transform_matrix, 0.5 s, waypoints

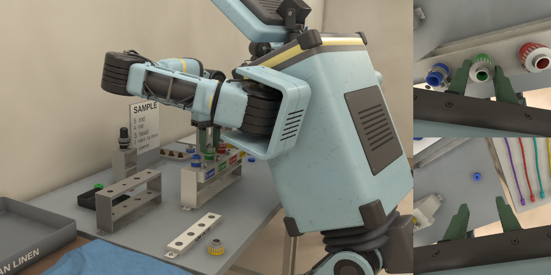R 423 -310 244, 0 0 -100, 0 -100 0, 44. L 330 92 156, 0 0 -100, -26 -96 0, 37. Base. Camera -419 1001 501, 62 -74 -26, -76 -65 2
right matrix: 1.000 -0.001 -0.003 0.423 -0.001 -1.000 0.002 -0.310 -0.003 -0.002 -1.000 0.244; gripper: 0.044
left matrix: 0.964 -0.264 -0.003 0.330 -0.264 -0.964 0.004 0.092 -0.003 -0.003 -1.000 0.156; gripper: 0.037
base: 0.000 0.000 0.000

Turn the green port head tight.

right matrix: 1.000 -0.001 -0.002 0.423 -0.001 -1.000 0.000 -0.310 -0.002 0.000 -1.000 0.244
left matrix: 0.276 -0.961 -0.004 0.330 -0.961 -0.276 0.010 0.092 -0.011 0.001 -1.000 0.156; gripper: 0.027
